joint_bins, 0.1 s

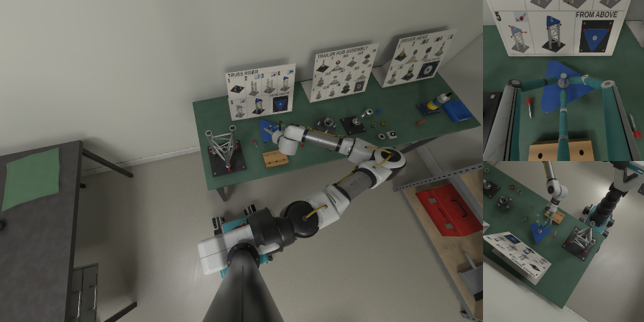R joints 92 83 -109 125 -147 53 14, 545 -377 899, 72 -10 -69, -46 -81 -36, 25, tips 0 -20 198, 16 9 198, -15 9 198. Torso joints 367. Base. Camera 53 -28 1866, 34 -11 -93, -31 -95 0

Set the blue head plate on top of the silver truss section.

126 126 128 125 126 127 129 25 128 134 126 121 124 126 135 124 126 128 128 128 128
